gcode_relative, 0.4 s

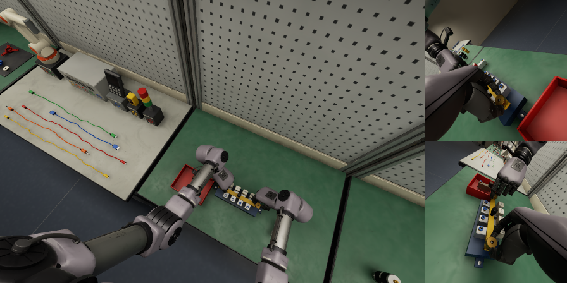R 424 -98 908, -12 1 -99, 30 95 -2, 9, tips 12 28 124, 22 62 125, 5 44 66, -12 41 58, -27 38 53. L 420 88 908, 5 -3 -100, 34 94 -1, 9, tips 14 -29 124, 22 -63 125, 5 -43 66, -12 -41 58, -27 -38 53. Base. Camera 215 29 1806, 39 21 -90, 47 -88 0

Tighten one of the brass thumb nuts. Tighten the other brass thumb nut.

T1 G91 G1 X-0.7 Y-3.4 Z-1.2 A2.3 B11.0 C-41.6 S0.0
T1 M100 (thumb) -5.0 -12.9 4.0
T1 M100 (index) 1.0 12.6 5.2
T1 M100 (ring) -0.1 -0.1 1.2
T2 G91 G1 X-1.8 Y0.1 Z0.3 A-6.3 B-8.8 C-40.6 S0.0
T2 M100 (thumb) -1.6 12.6 3.1
T2 M100 (index) 1.0 -11.2 3.2
T2 M100 (middle) 0.0 -0.1 -0.5
T2 M100 (ring) -0.2 -0.3 0.4
T2 M100 (little) -0.3 -0.2 0.1
